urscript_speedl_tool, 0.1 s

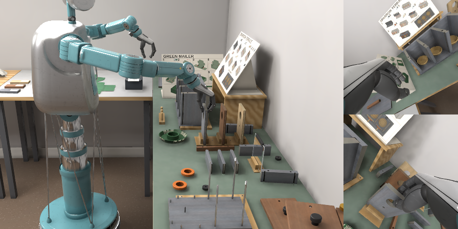R 169 619 1670, -1 100 -1, 100 1 5, 6, tips 15 36 124, 24 58 125, 6 58 125. L -139 485 2243, 0 100 0, -98 0 -20, 22, tips 15 -28 125, 21 -65 126, 4 -65 126. Base. Camera 788, 1 36 93, 100 -2 0

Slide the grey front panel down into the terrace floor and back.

speedl(in_tool([-0.002, 0.000, -0.074, 0.00, 0.00, 0.00]), a=5) # right
rq_move(255) # right
set_thumb([0.000, 0.000, 0.000]) # right
set_index([0.000, 0.000, 0.000]) # right
set_middle([0.000, 0.000, 0.000]) # right
speedl(in_tool([0.000, 0.000, 0.000, 0.00, 0.00, 0.00]), a=5) # left
rq_move(197) # left
set_thumb([0.000, 0.000, 0.000]) # left
set_index([0.000, 0.000, 0.000]) # left
set_middle([0.000, 0.000, 0.000]) # left
set_base([0.000, 0.000, 0.00])
